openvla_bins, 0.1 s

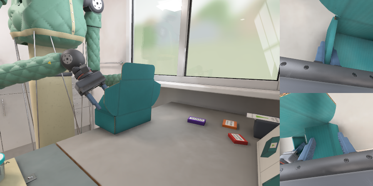R -141 37 551, 59 80 6, -63 51 -58, 58. L 19 114 736, 37 90 -22, -68 11 -73, 9. Base. Camera 1004, 2 -99 -17

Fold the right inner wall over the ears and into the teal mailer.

129 132 130 128 128 127 177 128 128 128 128 128 128 0 128 128 128
